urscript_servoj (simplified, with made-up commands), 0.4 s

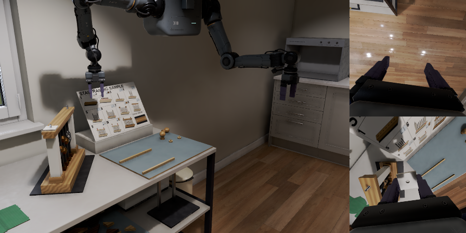R joints -49 103 -83 129 46 -20 98, -101 -460 341, 0 1 -100, 43 90 1, 47. L joints 22 4 8 79 2 -102 -11, 550 331 326, 0 0 -100, 0 100 0, 94. Torso joints 750. Camera 1301 -1176 698, -71 64 -30, 67 74 0
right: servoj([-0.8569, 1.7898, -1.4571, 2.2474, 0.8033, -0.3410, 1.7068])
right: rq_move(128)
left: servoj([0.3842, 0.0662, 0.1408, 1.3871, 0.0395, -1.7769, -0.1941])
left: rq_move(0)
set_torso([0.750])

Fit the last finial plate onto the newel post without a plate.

right: servoj([-0.8100, 1.8791, -1.6462, 2.0523, 0.8889, -0.0900, 1.9710])
right: rq_move(156)
left: servoj([0.3840, 0.0662, 0.1407, 1.3886, 0.0395, -1.7780, -0.1940])
